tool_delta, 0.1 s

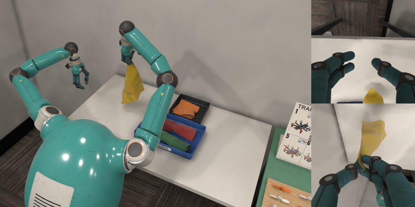R -98 813 1325, 0 93 37, -46 33 -83, 0, tips 0 -7 146, 12 4 148, -12 0 146. L -369 1042 1414, 19 98 -2, 44 -6 90, 30, tips 0 24 146, 12 -23 147, -12 -23 147. Base. Camera 1163, 3 64 77, 100 -5 0

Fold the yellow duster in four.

R500500500t500528483i500475486m500481489 L500500500500500500501t500500500i500500500m500500500 B500500500
